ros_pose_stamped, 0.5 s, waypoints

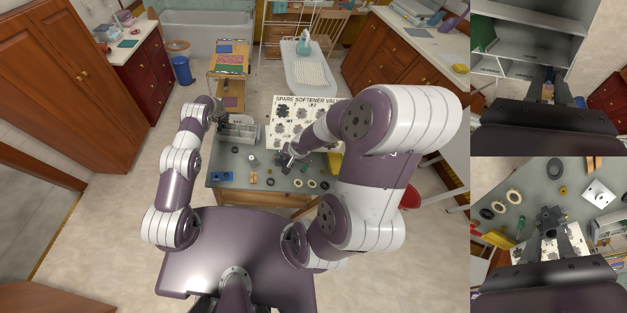R 405 -188 179, 33 -9 -94, 25 97 0, 32. L 683 166 62, 35 -2 -94, 5 100 0, 25. Base. Camera 12 8 774, 53 6 -85, 12 -99 0
right_pose: {position: {x: 0.4048, y: -0.1885, z: 0.1794}, orientation: {x: 0.126, y: 0.976, z: -0.024, w: 0.174}}
right_gripper: {position: 0.0321}
left_pose: {position: {x: 0.6835, y: 0.1664, z: 0.0617}, orientation: {x: 0.022, y: 0.984, z: -0.006, w: 0.176}}
left_gripper: {position: 0.0248}
base: {forward: 0.0000, left: 0.0000, turn_left: 0.000}

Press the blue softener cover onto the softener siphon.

right_pose: {position: {x: 0.4048, y: -0.1886, z: 0.1793}, orientation: {x: 0.126, y: 0.976, z: -0.024, w: 0.174}}
left_pose: {position: {x: 0.6794, y: 0.1663, z: 0.0808}, orientation: {x: 0.013, y: 0.986, z: -0.004, w: 0.165}}
left_gripper: {position: 0.0252}
base: {forward: 0.0001, left: 0.0000, turn_left: 0.000}
